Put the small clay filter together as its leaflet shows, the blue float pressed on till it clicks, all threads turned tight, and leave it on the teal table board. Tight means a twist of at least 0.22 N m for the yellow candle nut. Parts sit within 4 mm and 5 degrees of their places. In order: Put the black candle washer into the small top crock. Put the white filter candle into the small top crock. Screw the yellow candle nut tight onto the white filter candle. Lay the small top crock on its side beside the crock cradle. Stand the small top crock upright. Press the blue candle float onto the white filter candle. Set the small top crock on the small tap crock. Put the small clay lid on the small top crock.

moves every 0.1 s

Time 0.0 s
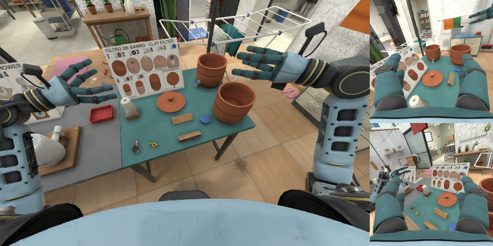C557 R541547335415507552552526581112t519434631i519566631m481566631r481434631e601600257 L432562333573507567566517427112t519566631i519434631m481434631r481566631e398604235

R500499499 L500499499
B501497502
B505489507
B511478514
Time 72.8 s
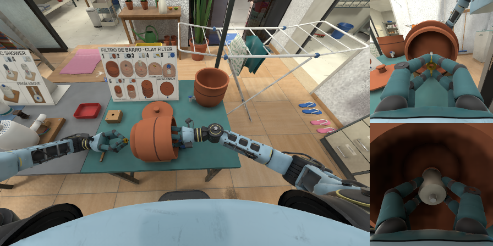C557 R476621311401513497513599500031t519479629i519526631m481527630r481478630e592601269 L433625309600491503504511401000t518506630i519493630m481494631r481507631e379570258

L549507501500500495500
L539501500
L530499500
L520498500
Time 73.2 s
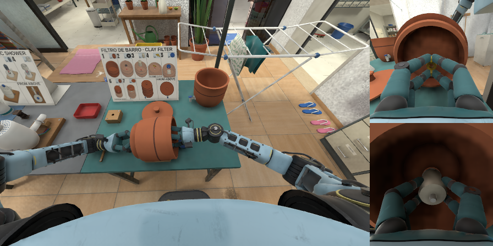C557 R476621311401513497513599500031t519479629i519526631m481527630r481478630e592601269 L445626310599488503505511401000t518506630i519493630m481494631r481507631e381573261

L514498500500500500500
L510498499
L508498499
L509498499
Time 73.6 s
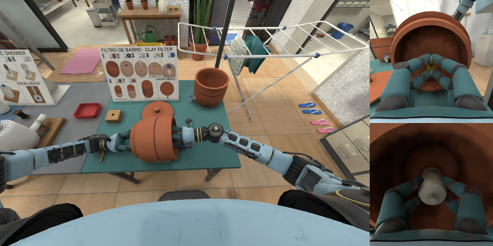C557 R476621311401513497513599500031t519479629i519526631m481527630r481478630e592601269 L447626310599487503505510401000t518506630i519493630m481494631r481507631e381573261

L510498499
L511498499
L511498499503500500500
L510498499516499501500
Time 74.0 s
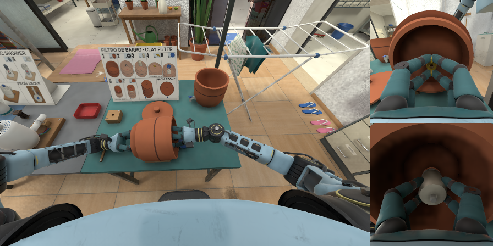C557 R477621311401513497513599500031t519479629i519526631m481527630r481478630e593601268 L448626310599487504505512401000t518507630i519494630m481494631r481507631e381573261

L509498499532497501500t500479489i500536471m500539466e501500501
L509497500550494502500t500475483i500535472m500538469r500462469
L508498499560493502500
L508498499549494502500
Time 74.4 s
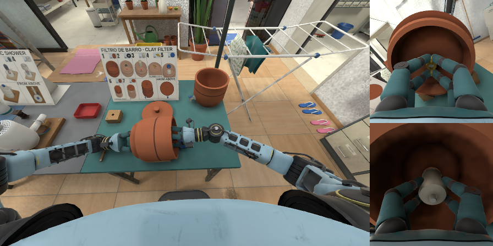C557 R476621311401513497513599500031t519479629i519526631m481527630r481478630e593601269 L450625310599487503510558419000t518506629i519493630m481494631r481507631e381574261

L504499499531496502500
hold
hold
L503499499
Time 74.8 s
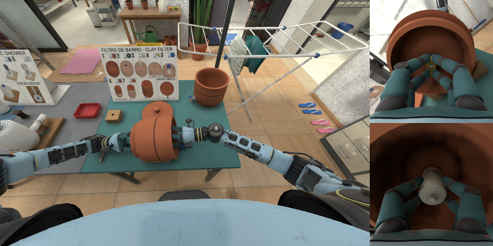C557 R476621311401513497513599501031t519479629i519526631m481527630r481478630e593601269 L450625310599488504511572431000t518506629i519493630m481494631r481507631e381574260

hold
Lt500481489i500529481m500531479r500469479
Lt500493497i500511495m500512495r500489495
Lt500501500i500499500m500499500r500501500
